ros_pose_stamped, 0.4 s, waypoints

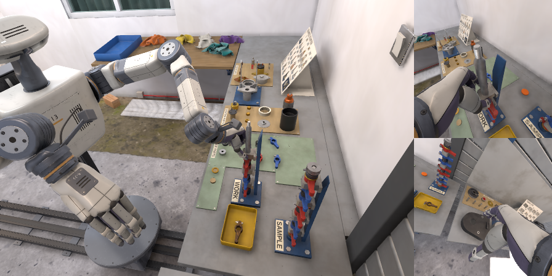R 589 -211 404, 0 0 -100, 100 0 0, 96, tips 15 -12 123, 21 106 124, 4 106 125, -13 107 122, -28 104 102. L 704 219 234, 50 5 -87, 8 -100 -1, 15, tips 15 -25 124, 15 -66 125, 7 -45 62, -10 -43 56, -22 -42 51. Camera 906 -331 833, -41 62 -67, 87 48 -9
right_pose: {position: {x: 0.5886, y: -0.2108, z: 0.4039}, orientation: {x: 0.707, y: 0.707, z: 0.000, w: 0.000}}
right_gripper: {position: 0.0960}
right_thumb: {thumb_x: 0.0150, thumb_y: -0.0120, thumb_z: 0.1231}
right_index: {index_x: 0.0211, index_y: 0.1056, index_z: 0.1242}
right_middle: {middle_x: 0.0040, middle_y: 0.1063, middle_z: 0.1253}
right_ring: {ring_x: -0.0125, ring_y: 0.1067, ring_z: 0.1216}
right_little: {little_x: -0.0281, little_y: 0.1044, little_z: 0.1022}
left_pose: {position: {x: 0.7044, y: 0.2186, z: 0.2335}, orientation: {x: -0.965, y: -0.038, z: -0.258, w: 0.014}}
left_gripper: {position: 0.0150}
left_thumb: {thumb_x: 0.0153, thumb_y: -0.0253, thumb_z: 0.1241}
left_index: {index_x: 0.0155, index_y: -0.0657, index_z: 0.1249}
left_middle: {middle_x: 0.0066, middle_y: -0.0450, middle_z: 0.0623}
left_ring: {ring_x: -0.0102, ring_y: -0.0425, ring_z: 0.0557}
left_little: {little_x: -0.0219, little_y: -0.0418, little_z: 0.0509}

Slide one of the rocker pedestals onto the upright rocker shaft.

right_pose: {position: {x: 0.5888, y: -0.2101, z: 0.4039}, orientation: {x: 0.706, y: 0.708, z: 0.000, w: 0.000}}
left_pose: {position: {x: 0.7044, y: 0.2190, z: 0.2341}, orientation: {x: -0.965, y: -0.038, z: -0.258, w: 0.014}}
left_gripper: {position: 0.0209}
left_thumb: {thumb_x: 0.0152, thumb_y: -0.0206, thumb_z: 0.1242}
left_index: {index_x: 0.0152, index_y: -0.0706, index_z: 0.1253}
left_middle: {middle_x: 0.0066, middle_y: -0.0451, middle_z: 0.0622}
left_ring: {ring_x: -0.0097, ring_y: -0.0413, ring_z: 0.0568}
left_little: {little_x: -0.0213, little_y: -0.0411, little_z: 0.0512}
